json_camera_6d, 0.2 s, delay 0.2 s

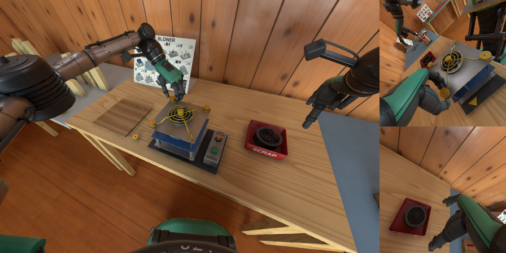R 350 -40 368, 1 66 75, 63 -59 51, 96, tips 15 -12 123, 23 106 124, 6 106 126, -10 40 66, -22 39 60. L -73 -122 527, 0 65 76, -84 -41 35, 32, tips 14 -22 124, 23 -69 125, 6 -69 125, -10 -41 60, -22 -40 54. Base. Head 4 41. Camera 481, -1 -66 -75
{"right": {"position": [0.350, -0.040, 0.368], "rotation": [-0.780, -0.465, 0.419, 0.626, -0.591, 0.510], "gripper": 0.096, "thumb": [0.015, -0.012, 0.123], "index": [0.023, 0.106, 0.124], "middle": [0.006, 0.106, 0.126], "ring": [-0.010, 0.040, 0.066], "little": [-0.022, 0.039, 0.060]}, "left": {"position": [-0.073, -0.122, 0.527], "rotation": [-0.540, 0.642, -0.545, -0.842, -0.410, 0.351], "gripper": 0.032, "thumb": [0.014, -0.022, 0.124], "index": [0.023, -0.069, 0.125], "middle": [0.006, -0.069, 0.125], "ring": [-0.010, -0.041, 0.060], "little": [-0.022, -0.040, 0.054]}, "base": [0.000, 0.000, 0.000], "head": [0.070, 0.717]}

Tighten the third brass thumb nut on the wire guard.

{"right": {"position": [0.350, -0.040, 0.367], "rotation": [-0.780, -0.465, 0.419, 0.626, -0.591, 0.509], "gripper": 0.096, "thumb": [0.015, -0.012, 0.123], "index": [0.023, 0.106, 0.124], "middle": [0.006, 0.107, 0.125], "ring": [-0.010, 0.040, 0.066], "little": [-0.021, 0.039, 0.060]}, "left": {"position": [-0.073, -0.123, 0.526], "rotation": [0.298, 0.730, -0.615, -0.955, 0.232, -0.187], "gripper": 0.033, "thumb": [0.015, -0.022, 0.124], "index": [0.023, -0.071, 0.125], "middle": [0.006, -0.071, 0.125], "ring": [-0.010, -0.041, 0.064], "little": [-0.021, -0.039, 0.058]}, "base": [0.000, 0.000, 0.000], "head": [0.070, 0.716]}
